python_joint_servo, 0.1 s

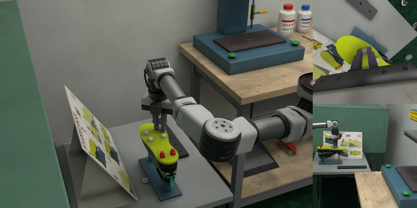R joints -66 97 82 105 81 96 40, 713 109 961, 0 -1 -100, -98 -18 0, 15. Torso joints 613. Base. Camera 125 1052 1717, 46 -72 -51, -85 -52 -3
arm.servo_j([-1.156, 1.688, 1.425, 1.837, 1.417, 1.672, 0.691])
arm.gripper.move(0.015)
torso.move(0.613)
base.move(0.000, 0.000, 0.000)

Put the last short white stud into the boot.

arm.servo_j([-1.152, 1.666, 1.411, 1.838, 1.440, 1.694, 1.246])
arm.gripper.move(0.000)
